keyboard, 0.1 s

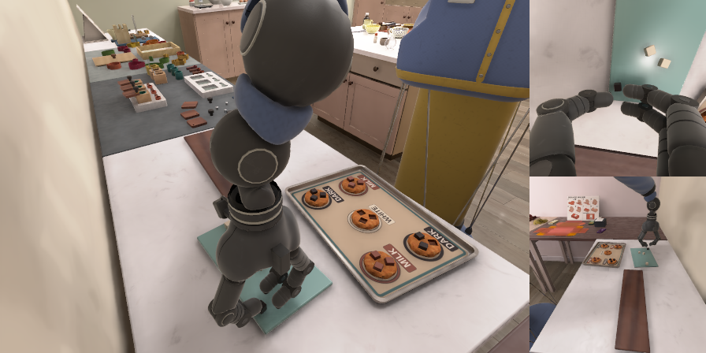R -19 401 244, 0 100 0, 78 0 62, 12, tips 0 -18 159, 15 17 160, -15 16 160. Camera 1219, -3 58 82, 100 5 0

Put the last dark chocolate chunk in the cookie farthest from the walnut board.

-
